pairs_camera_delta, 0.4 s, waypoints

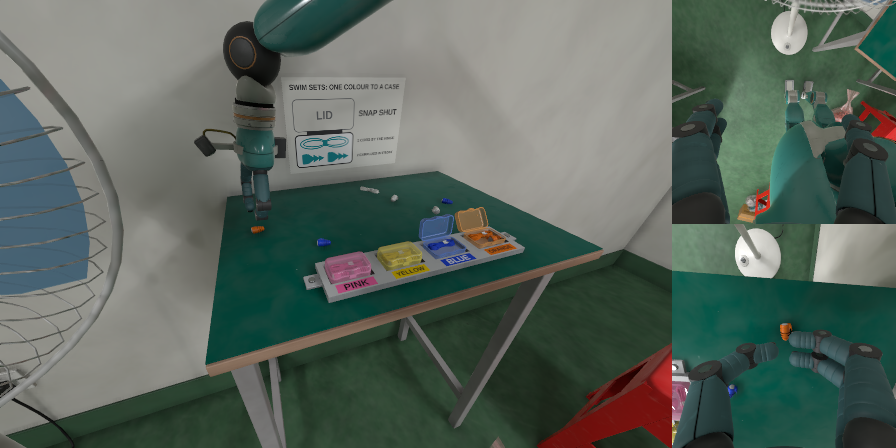R -139 -19 433, -13 87 48, -43 -48 77, 10, tips 0 -14 130, 12 13 131, -12 13 131. L -227 -8 -125, 0 86 51, 70 -36 61, 126, tips 0 75 145, 12 -74 147, -12 -74 147. Base. Head -45 31. Camera 246, 0 -86 -51

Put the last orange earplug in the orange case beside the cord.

R: position x=-13 y=+9 z=+7 rotation rx=+0.3 ry=-0.1 rz=+0.2 grip=+1 thumb thumb_x=+0 thumb_y=+0 thumb_z=+0 index index_x=+0 index_y=+0 index_z=+0 middle middle_x=+0 middle_y=-1 middle_z=+0 | L: position x=+1 y=+0 z=+0 | base forward=+0 left=+0 turn_left=+0.0
